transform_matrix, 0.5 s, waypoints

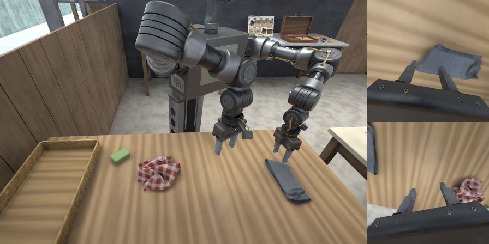R 438 -219 200, 0 0 -100, 0 -100 0, 60. L 526 73 68, 8 -4 -100, 91 -41 9, 56. Base. Camera 740 -625 683, -65 46 -61, 56 83 3
right matrix: 1.000 -0.001 0.000 0.438 -0.001 -1.000 -0.001 -0.219 0.000 0.001 -1.000 0.200; gripper: 0.060
left matrix: 0.413 0.907 0.079 0.526 0.911 -0.412 -0.039 0.073 -0.002 0.088 -0.996 0.068; gripper: 0.056
base: 0.000 0.000 0.000

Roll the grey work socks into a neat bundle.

left matrix: 0.414 0.907 0.074 0.534 0.910 -0.412 -0.038 0.068 -0.003 0.083 -0.997 0.017
